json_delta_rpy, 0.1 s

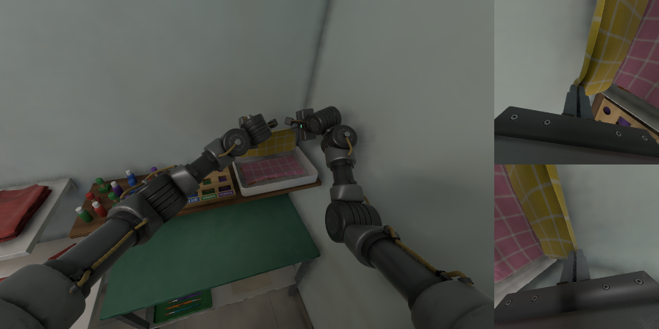R 827 -197 1236, 78 20 -59, 57 14 81, 2. L 773 16 1236, 79 20 -58, -57 -14 -81, 3. Base. Head 0 41. Camera 134 0 1644, 75 0 -66, 0 -100 0

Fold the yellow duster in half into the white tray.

{"right": {"position": {"x": 6.5, "y": -0.3, "z": -8.0}, "rotation": {"roll": -0.7, "pitch": 1.0, "yaw": -0.1}, "grip": 0.04}, "left": {"position": {"x": 6.1, "y": -0.1, "z": -7.9}, "rotation": {"roll": -0.7, "pitch": 1.5, "yaw": 0.1}, "grip": 0.04}}
